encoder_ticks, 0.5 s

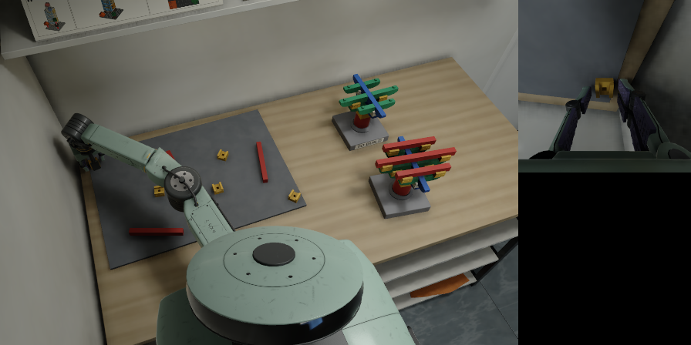R joints -6 95 -92 39 -96 77 -145, 934 321 43, 32 7 -95, -20 98 0, 44. Torso joints 612. Base. Camera -95 116 1250, 55 -20 -81, -33 -95 1
1978,3126,996,2495,959,2919,398,44,612,0,0,2048

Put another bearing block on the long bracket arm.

1977,3119,994,2493,957,2912,398,4,612,0,0,2048
